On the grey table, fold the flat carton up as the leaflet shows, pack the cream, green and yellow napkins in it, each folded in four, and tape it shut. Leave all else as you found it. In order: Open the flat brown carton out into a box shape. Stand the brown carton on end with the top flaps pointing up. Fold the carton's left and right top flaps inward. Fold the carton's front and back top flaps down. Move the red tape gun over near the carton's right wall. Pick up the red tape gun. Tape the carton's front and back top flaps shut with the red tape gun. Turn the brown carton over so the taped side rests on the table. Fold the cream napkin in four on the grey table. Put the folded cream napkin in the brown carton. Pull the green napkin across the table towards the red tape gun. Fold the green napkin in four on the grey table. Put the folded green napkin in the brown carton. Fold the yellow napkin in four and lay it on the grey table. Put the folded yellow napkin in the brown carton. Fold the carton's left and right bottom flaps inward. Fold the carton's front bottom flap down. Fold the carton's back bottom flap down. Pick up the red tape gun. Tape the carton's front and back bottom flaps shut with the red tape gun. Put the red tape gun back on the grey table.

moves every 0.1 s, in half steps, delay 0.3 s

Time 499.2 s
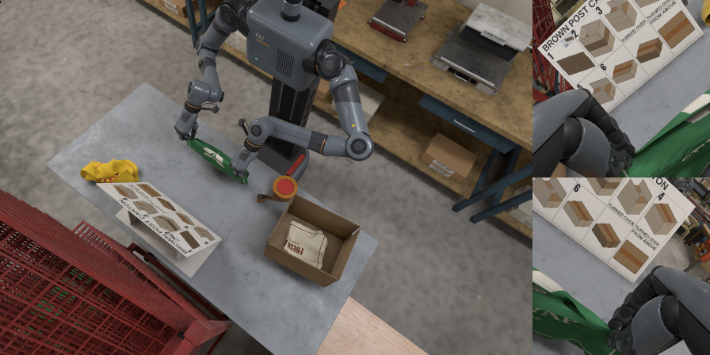C565 R435790432500600501438501422000t516534624i524549624m506551624r487548621e448765538 L488784393501600500561499579000t515462623i523456623m506451625r487452621e591725389

R488526482 L485532480
R486524481 L483530479
R485524483 L484528477
R485522480 L483528476
R485520480 L483526476
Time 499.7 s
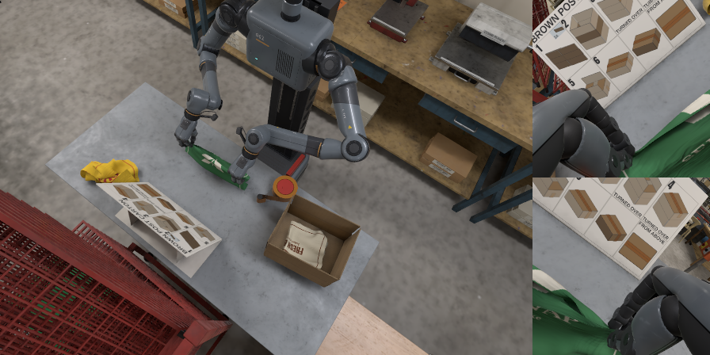C565 R432798428500600501438501422000t516534624i524549624m506551624r487548621e448766536 L485793389501600500561499579000t515462623i523456623m506451625r487452621e588729390

R485520480 L481524475
R483520479 L481524475
R483520479 L482524473
R483518479 L481524475e480504498
R484518477 L481524475
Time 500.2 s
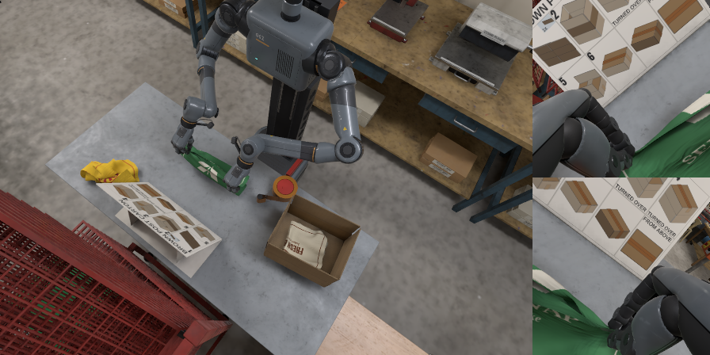C565 R428804423500600501438501422000t516534624i524549624m506551624r487548621e447766531 L480800382501600500561499579000t515462623i523456623m506451625r487452621e583732390

R484518477 L481524475
R483518479 L481524475
R485516480 L482524473
R483516479 L481524475
R483518479 L481524475
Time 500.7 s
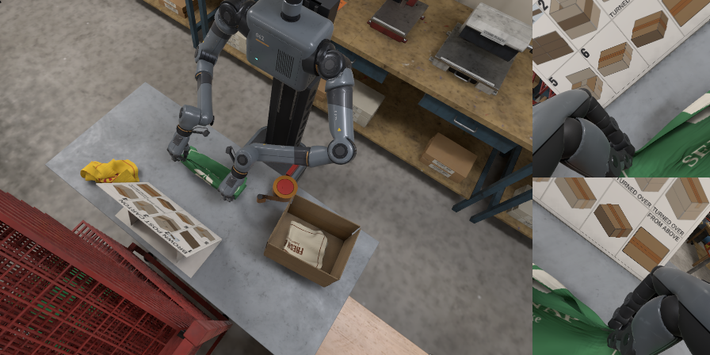C565 R424810416500600501438501422000t516534624i524549624m506551624r487548621e446767525 L475807375501600501562499579000t515462623i523456623m506451625r487452621e578735390

R485518480 L481524475
R489518485 L486520478
R492514487 L489516485
R494510491 L492512490
R496510495 L496510492
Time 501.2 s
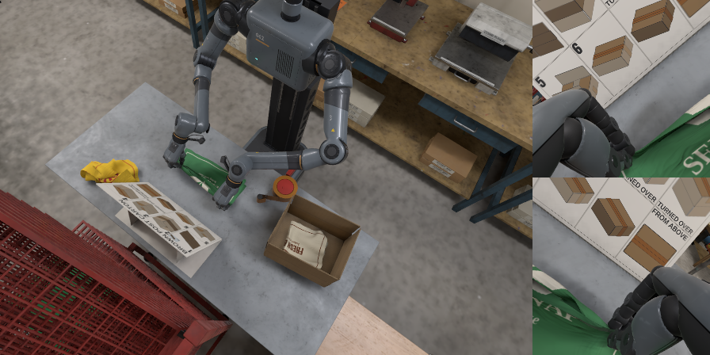C565 R419814411500600501438501422000t516534624i524549624m506551624r487548621e446766519 L470814368501600501562499579000t515462623i523456623m506451625r487452621e571737391

L498506496
hold
hold
hold
R497500498t503524491i499488495m500497498r500503500 L499500497t504481492i499507496m500506496r500497500
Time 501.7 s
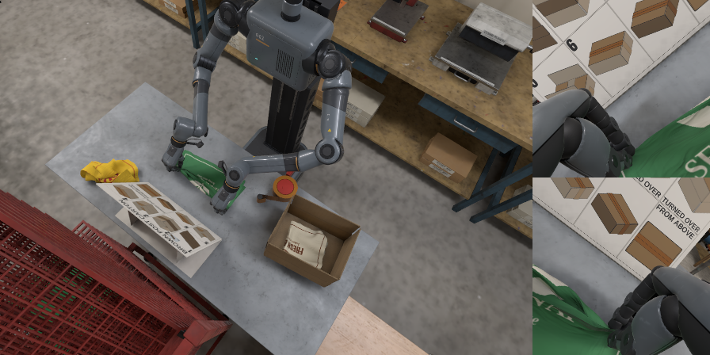C565 R418817409500600501438501422000t516534624i524549625m506551624r487548621e446766518 L468816366501600500562499579000t515462623i523456623m506451625r487452621e569738392

R496498495t502507497i500504500m500509500r499511501 L496498495t503497498i501491501m500491499r499489501
R496496495t501490500i502518501m500518501r498520501 L496496495t502514501i502475502m500479499r498478502
R495496497t501483501i502521501m500521501r498521500 L495496497t501520502i502475502m500477500r498477501
R497496498t500480501i502518500m500515500r499513499 L497496498t501520502i502483501m500483500r499486499
R498496499t500490500i501512499m500508500r499509499 L497496498t500510501i501490500m500492500r499492498
R499496497r499505499 L498496496t500504500
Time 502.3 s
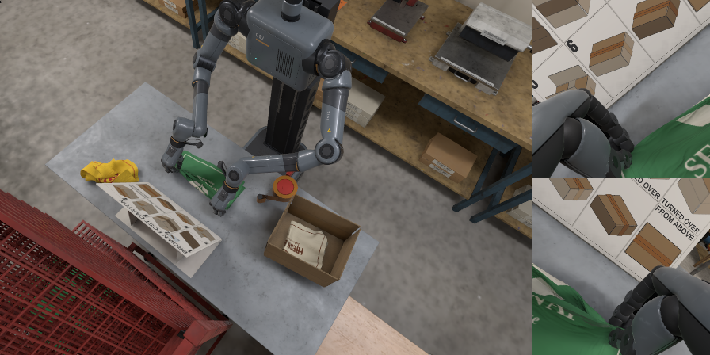C565 R418816408500600501438501422013t517532623i525559625m506563624r486562622e445766517 L468816365501600500561499579012t517467623i525440625m506437625r486437623e569738392

Ri500503500
R498500499r500502500 L498498499
R498500499
hold
hold
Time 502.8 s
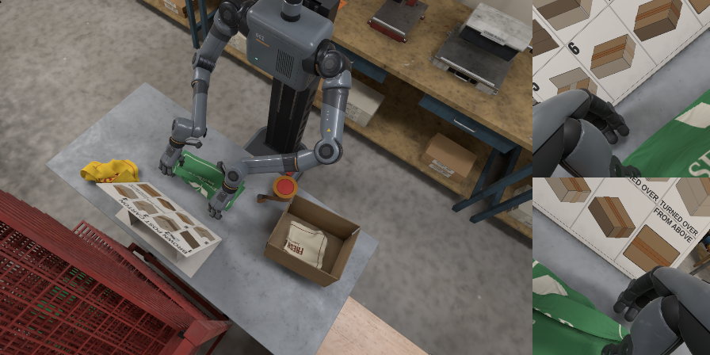C565 R417815407500600501438501422041t517518623i526575625m506575625r485575621e445766516 L467815364501600500562499579040t517482624i526426625m506425625r485425621e568738391

hold
R500488500 L501490498e502488494
R500476500 L501478498
R499466502e487494505 L500466500
R502460501e485492504 L501460503500502500500
R499460504500498500500 L503456502500508500500
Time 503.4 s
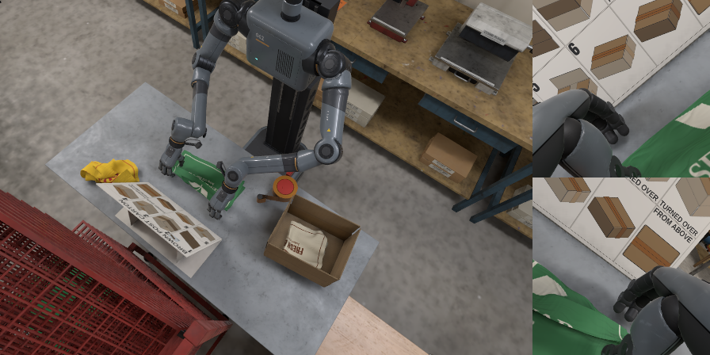C565 R417814407500600501438501422041t517518623i526575625m506575625r485575621e444765516 L467813364501600500561499579040t517482624i526425625m506425625r485425621e569736390

R496460509500494500500 L507456505500512500500
R496466519500492500500 L513460506500514500500
R496468527500494500500 L516462511500516500500
R495474528500496500500 L516468511500514500500
R494482523500496500500 L515476510500512500500
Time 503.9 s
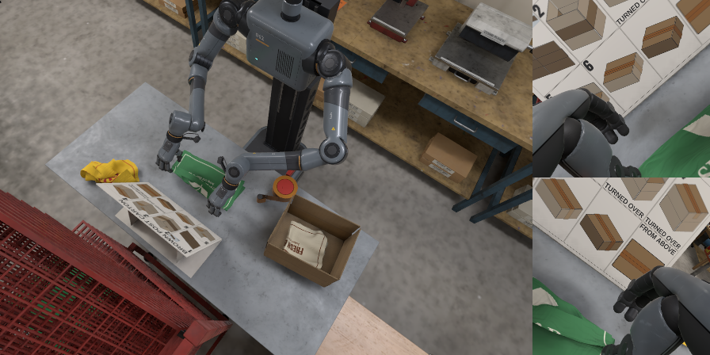C565 R416805408500600501439501420041t517518623i526575625m506575625r485575621e441764518 L468804364501600500565500576040t517482624i526425625m506425625r485425621e572731388

R496488517500496500500 L510484507501508498500
R496492512 L507488505501506498500
R498496506
hold
hold
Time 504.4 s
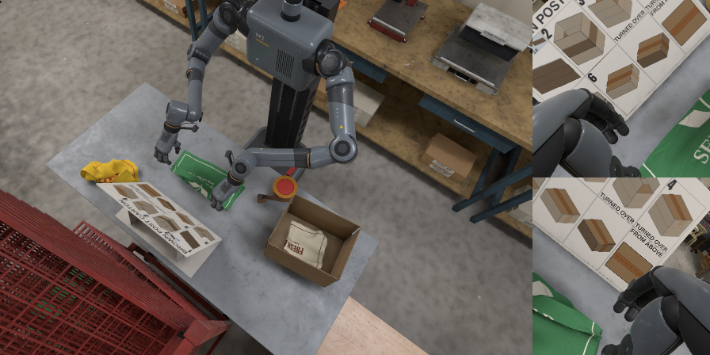C565 R415798415500600500443500418041t517518623i526575625m506575625r485575621e439762525 L472796367501600500574499567040t517482624i526425625m506425625r485425621e579725386

hold
R504508498t500498500i500502500m500503500r500503500
R508516496501498498500t500495500i500505500m500505500r500505500
R513524495
R516528491501498498500t500497500
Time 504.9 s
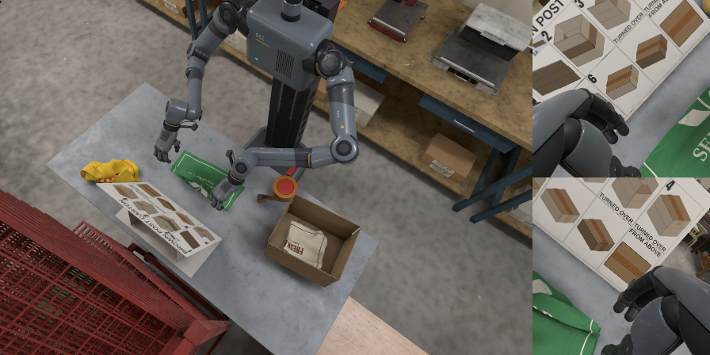C565 R415798415500600500443500418041t517518623i526575625m506575625r485576621e439762525 L472795367501600500575499567040t517482624i526425625m506425625r485425621e579725386

R517530493
R517530493503498499500
R516532494
R515532493500498500500
R513534495501498498500
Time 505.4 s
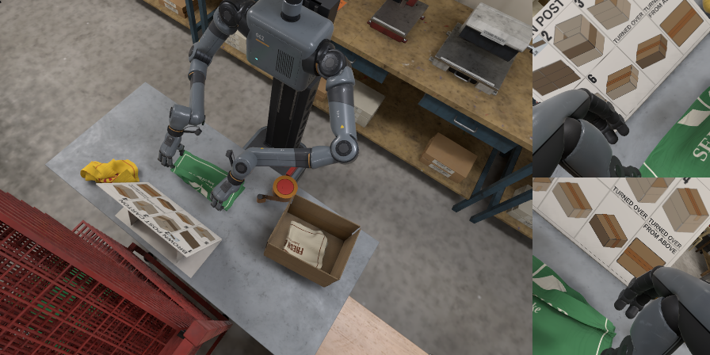C565 R419806413501600502445503417050t517514623i527580625m506580625r484580621e442764523 L472795367501600500575499567040t517482624i526425625m506425625r485425621e579725386

R512532494501498498500
R508528496
R503524499
R502518501
R500512500
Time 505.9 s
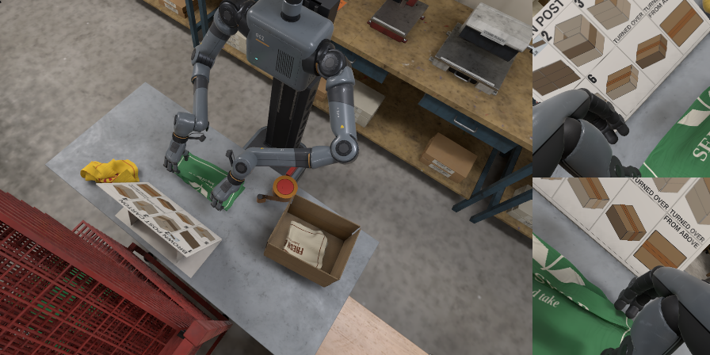C565 R423814412502600503446504416050t517513623i527580625m506580625r484580621e444765521 L472795367501600500575499567040t517482624i526425625m506425625r485425621e579725386

hold
R500500500
hold
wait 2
R500502500
R500504500
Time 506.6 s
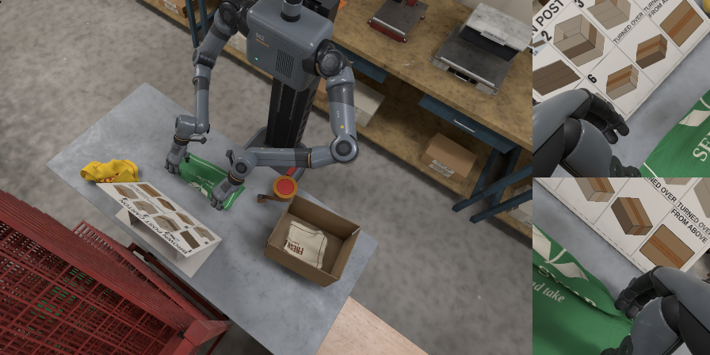C565 R423817412502600503446504416050t517513623i527580625m506580625r484580621e445766521 L472795367501600500575499567040t517482624i526425625m506425625r485425621e579725386

R500504500
R500504500
R500504500
R500504500
Rm500501500
Ri500500499 L500500500
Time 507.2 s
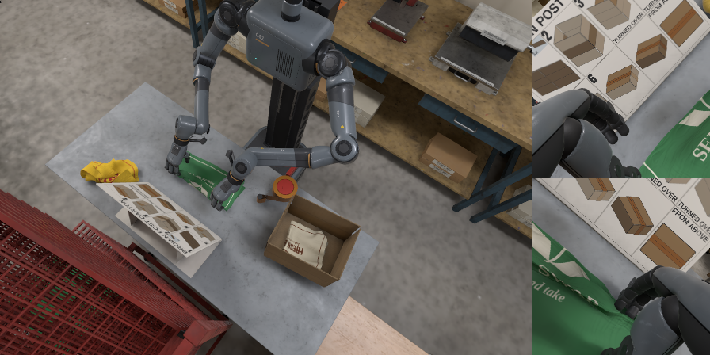C565 R423818412502600503446503416050t517513623i527580625m506579624r484580621e445766521 L472795367501600500575499567040t517482624i526425625m506425625r485425621e579725386

R501504503
hold
R500504500t500497500i500503500m500504500r500503500
R498504499t500492500i501509500m500510500r499508500
R497504498t500487500i502516500m500518500r499513500
R496504495t500483500i502522499m500525499r499515500
R496504495t500486500i501512500m500525499r499512500
R496506495i501508499m500520498r499508500
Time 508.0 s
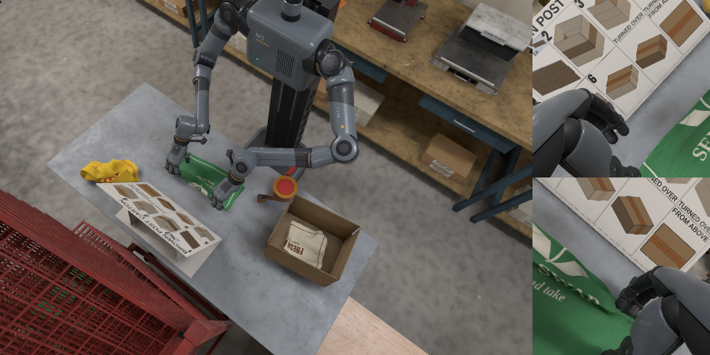C565 R423818412502600503446503416060t517509623i527586624m506584624r484585621e445766521 L472795367501600500575499567040t517482624i526425625m506425625r485425621e579725386

R496506495i500503500r500505500
R496504495i500502500m500504499
R496502495m500494501
R495502494i500498500m500489502r500499500
R495504494i500498500m500489502
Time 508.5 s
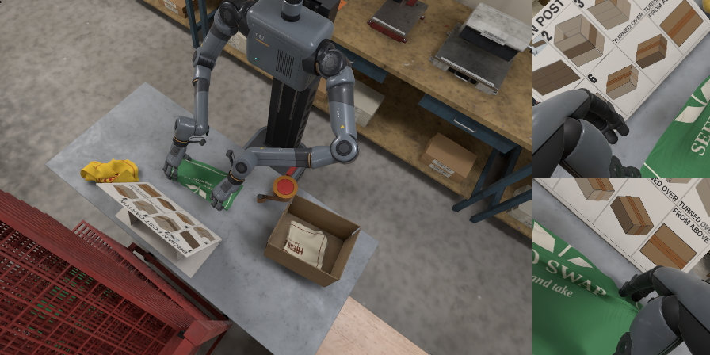C565 R422819410502600503446503416096t517492623i529604624m506613622r483601621e445766519 L472795367501600500575499567040t517482624i526425625m506425625r485425621e579725386

R495504494i500498500m500492501
R496504495m500494501
R496504495i500499501m500495501
R496506495
Rm500497501
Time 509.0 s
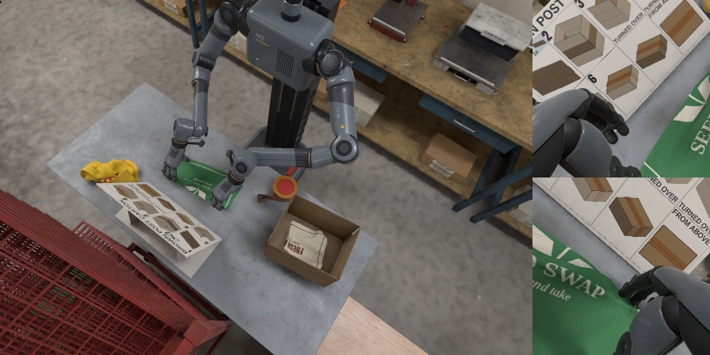C565 R421819408502600502446503416094t517492623i529602624m506603624r483601621e444766517 L472795367501600500575499567040t517482624i526425625m506425625r485425621e579725386

R498506499
Rm500500501
hold
Ri500500499m500501501
Rm500502500
Rm500503500
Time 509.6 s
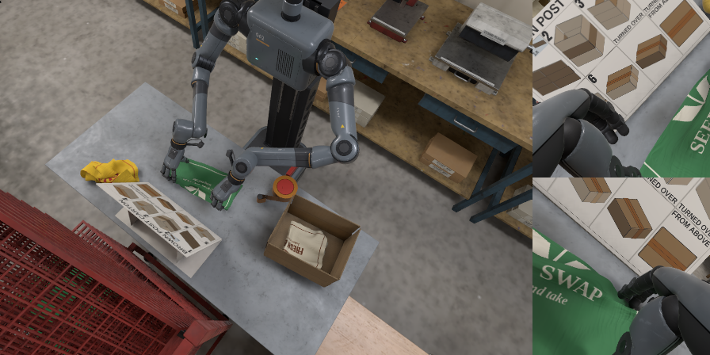C565 R420818407501600502446502416091t517492623i528600625m506598625r483601621e444765516 L472795367501600500575499567040t517482624i526425625m506425625r485425621e579725386

Ri500501500
R499500502t500506500i499494500m500495500r500495500 L500500500500504500500t500504500i500495500m500495500r500496500
R499490502t500511500i499488500m500490500r501489500 L499500502502510501500t500508500i501492500m500492500r499492500
R500470500t500511500i499488500m500489500r501488500 L495502507502518501500e501488496
R501446498t500510500i499489500m500488500r501489500 L493502514500526500500e499484494
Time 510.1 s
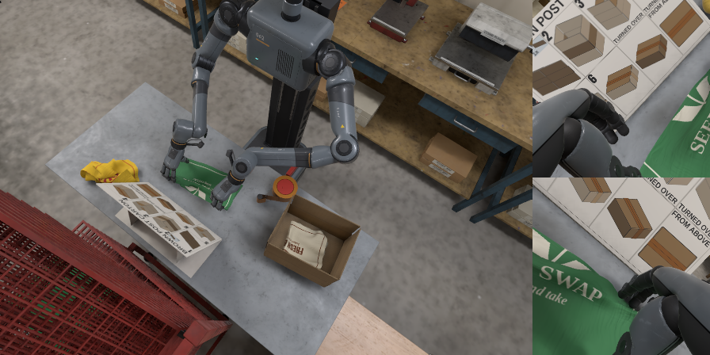C565 R420818407501600502446503416091t517493624i529600625m506599625r483601621e444765516 L472795367501600500575499566040t517482624i526425625m506425625r485425621e579725386

R496440502500498500500t500504500i499495500m500495500r500495500 L491502516499530502500e496486495
R488448506500496500500t500504500i500495500m500495500r500495500 L491504516500530500500
R478456514500496500500t500503500i500498500r500496500 L489506516500530500500
R468456519499496502500t500503500 L485508519500530500500
R459454525499496502500t500499500 L484510523500530500500
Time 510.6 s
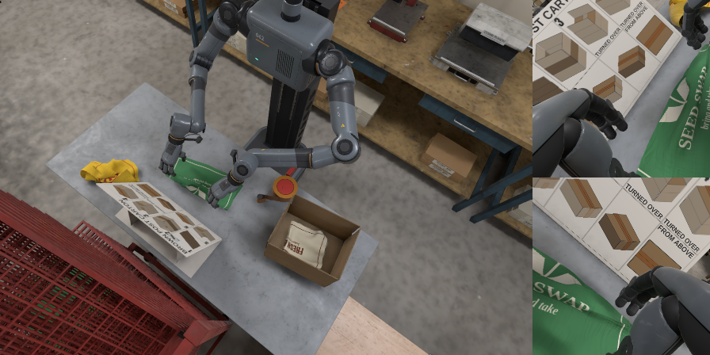C565 R419806408502600503447503415061t517507624i527584625m506584625r484586621e441764517 L471796371501600500589499546055t517490624i527418625m506417625r484417621e579722385

R454454529500496500500t500506500i500496500m500498500 L483508525500530500500
R451456529500496500500t500501500i500499500m500500499 L482510526502528501500
R446460529497494501500t500504500i500498500m500499500 L479512527502528501500
R442466531497494501500t500499500i500502500m500501500 L479512527500530500500
R440472531500494500500 L476512527500530500500
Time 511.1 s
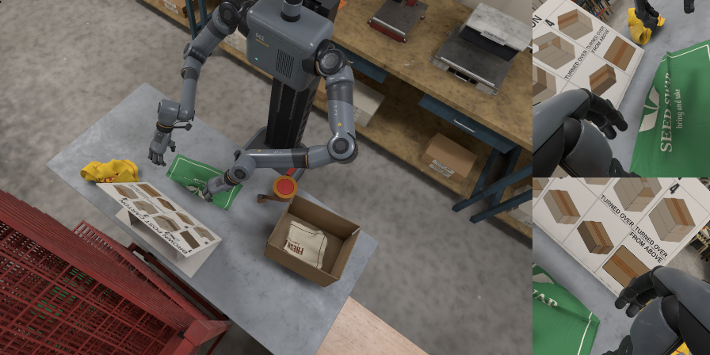C565 R408794414501600502451502413053t517511624i527580625m506581625r484583621e435759523 L466799377501600500598499520056t517490624i527418625m506417625r484417621e574719384

R438478530500494500500t500499500 L475514529500528500500
R436480529500494500500 L476516527500526500500e460486499
R435482531500494500500 L476516527500524500500e458488500
R434484529500494500500 L476514527500522500500e459494503
R435488528500494500500 L473514528500522500500e459498506
